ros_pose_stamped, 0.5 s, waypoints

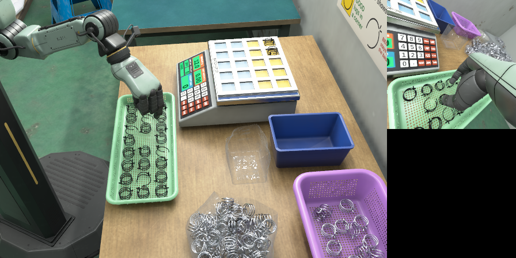R 96 -466 78, 1 0 -100, -31 -95 0, 20, tips 19 29 149, 20 84 150, 8 52 89, -13 49 80. Base. Camera -580 -956 822, 62 33 -71, 43 -90 -4
pose: {position: {x: 0.0963, y: -0.4656, z: 0.0778}, orientation: {x: 0.988, y: -0.157, z: 0.003, w: 0.000}}
gripper: {position: 0.0203}
thumb: {thumb_x: 0.0194, thumb_y: 0.0286, thumb_z: 0.1485}
index: {index_x: 0.0197, index_y: 0.0841, index_z: 0.1504}
middle: {middle_x: 0.0082, middle_y: 0.0520, middle_z: 0.0889}
ring: {ring_x: -0.0132, ring_y: 0.0486, ring_z: 0.0795}
base: {forward: 0.0000, left: 0.0000, turn_left: 0.000}

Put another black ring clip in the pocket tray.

pose: {position: {x: 0.0791, y: -0.4523, z: 0.0475}, orientation: {x: 0.987, y: -0.159, z: 0.001, w: 0.000}}
gripper: {position: 0.0210}
thumb: {thumb_x: 0.0192, thumb_y: 0.0284, thumb_z: 0.1485}
index: {index_x: 0.0196, index_y: 0.0837, index_z: 0.1503}
middle: {middle_x: 0.0081, middle_y: 0.0520, middle_z: 0.0884}
ring: {ring_x: -0.0133, ring_y: 0.0488, ring_z: 0.0791}
base: {forward: 0.0001, left: 0.0000, turn_left: 0.000}
